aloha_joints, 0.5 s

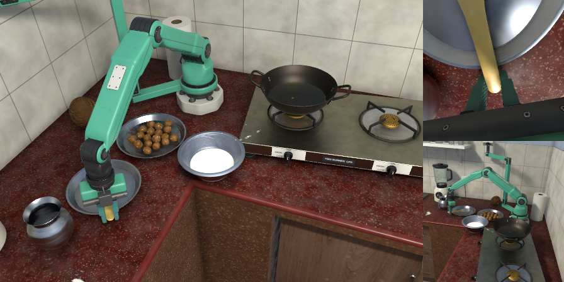R joints 46 51 73 51 -42, 421 -432 28, 7 -7 -100, 7 100 -6, 21. Camera 1169 -407 867, -71 27 -65, 39 92 -5
[0.798, 0.892, 1.266, 0.886, -0.734, 0.19]

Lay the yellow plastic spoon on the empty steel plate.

[0.800, 0.797, 1.234, 1.014, -0.733, 0.41]
